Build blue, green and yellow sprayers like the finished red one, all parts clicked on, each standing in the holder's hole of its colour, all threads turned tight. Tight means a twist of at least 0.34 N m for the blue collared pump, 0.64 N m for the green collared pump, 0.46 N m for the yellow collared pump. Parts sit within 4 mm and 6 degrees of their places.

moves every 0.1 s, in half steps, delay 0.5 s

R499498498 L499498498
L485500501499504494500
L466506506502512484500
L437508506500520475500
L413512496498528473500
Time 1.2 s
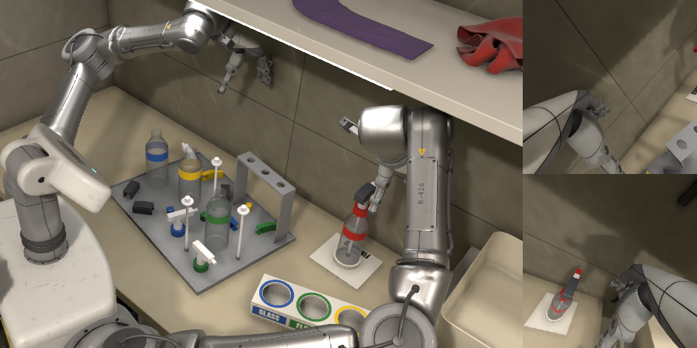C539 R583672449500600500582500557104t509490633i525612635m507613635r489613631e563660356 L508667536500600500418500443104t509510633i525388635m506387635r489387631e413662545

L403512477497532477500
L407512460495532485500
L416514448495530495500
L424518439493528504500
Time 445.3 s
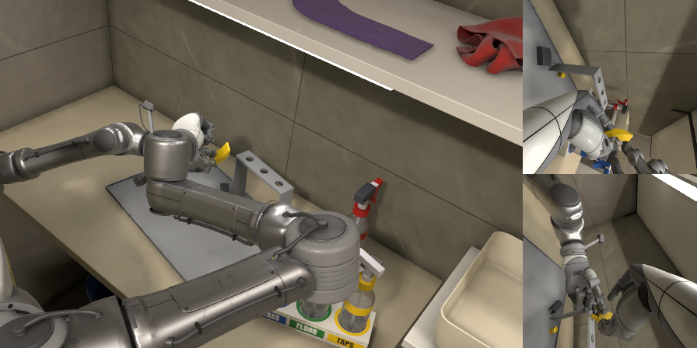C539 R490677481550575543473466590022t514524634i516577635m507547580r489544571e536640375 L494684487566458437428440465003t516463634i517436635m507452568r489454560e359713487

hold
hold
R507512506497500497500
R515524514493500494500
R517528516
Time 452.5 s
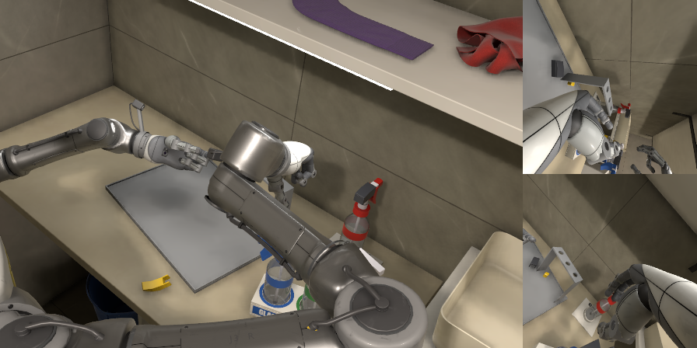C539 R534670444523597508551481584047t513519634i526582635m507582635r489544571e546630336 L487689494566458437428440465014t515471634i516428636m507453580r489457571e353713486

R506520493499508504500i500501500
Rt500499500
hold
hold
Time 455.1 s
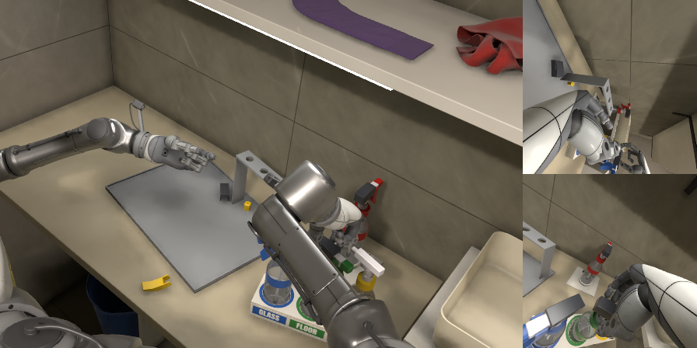C539 R551688428500600501578499563040t514523634i526579635m507579635r489544571e547637322 L487689494566458437428440465014t515471634i516428636m507453580r489457571e353713486

Rt501504500i500495500m500495500
Rt501504500i500495500m500495500
Rt500500499i500499500m500499500
Rt501508498i499497499m500497499r500500499
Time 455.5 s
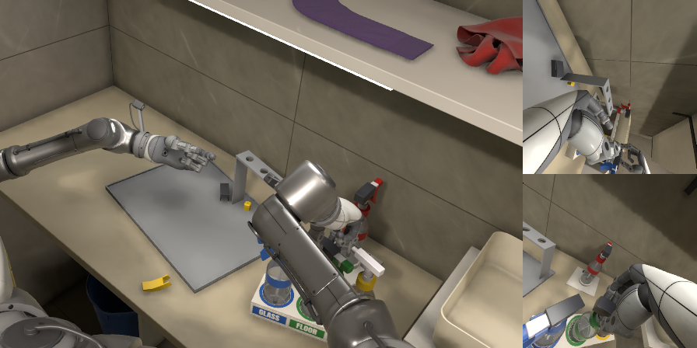C539 R551688428500600501578499563027t515529634i526572635m507572635r489544571e547637322 L487689494566458437428440465014t515471634i516428636m507453580r489457571e353713486

Rt502517495i499493498m499494497r500500497
Rt502522493i498490496m499491495
Rt502521493r500500497
Rt502521494i498489497m500490496r500500497
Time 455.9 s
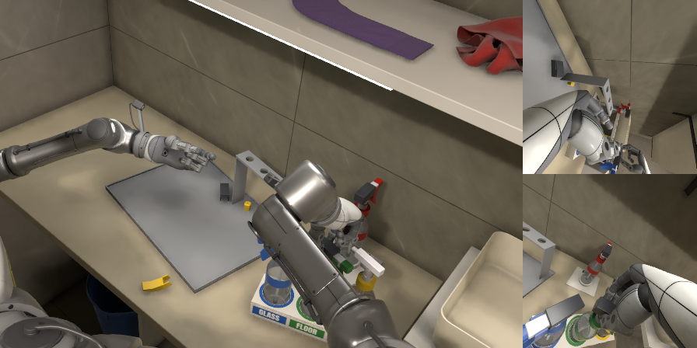C539 R551688428500600501578499563020t515531635i526567636m507568636r489544571e547637322 L487689494566458437428440465014t515471634i516428636m507453580r489457571e353713486

Rt502520494i499489497r500500497
Rt501520494r500501497
Rt501520493r500501497
Rt501520493r500501497
R500498498500512500500t501520493r500501497
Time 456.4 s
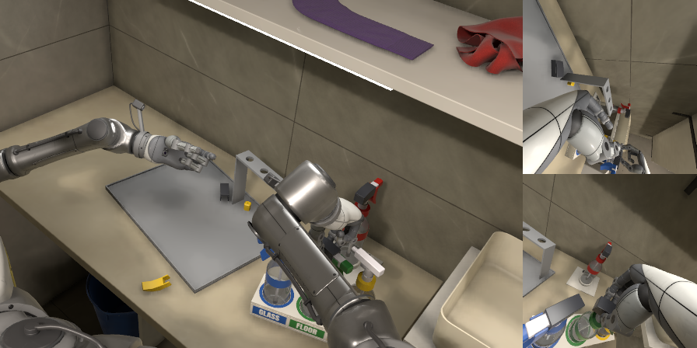C539 R551688428500600501578499563018t516533634i525567635m506567635r489544568e547637322 L487689494566458437428440465014t515471634i516428636m507453580r489457571e353713486

R502498500498530500500t501520493
R501498502498546500500t501520493r500501498
R501500504500556500500t501520493r500501499
R500500502500552500500t501520493
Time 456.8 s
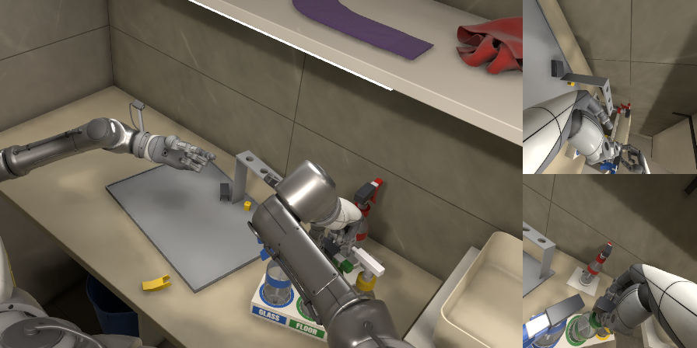C539 R551688428500600501578499563018t516534634i526567636m507568635r489544564e547637322 L487689494566458437428440465014t515471634i516428636m507453580r489457571e353713486

R500498500498540500500t501520493e497496547
R500498500498524500500t501520493
Rt501520493
Rt501520493
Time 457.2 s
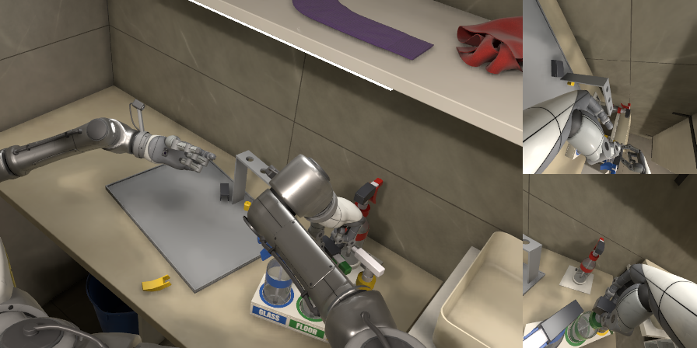C539 R552688428500600500588500547018t516534634i526567636m507568635r489546561e548637327 L487689494566458437428440465014t515471634i516428636m507453580r489457571e353713486

Rt501520493
Rt501518494i498490496m499490496
Rt500508498i499495499m500496499
Rt500500499i500501500m500501500
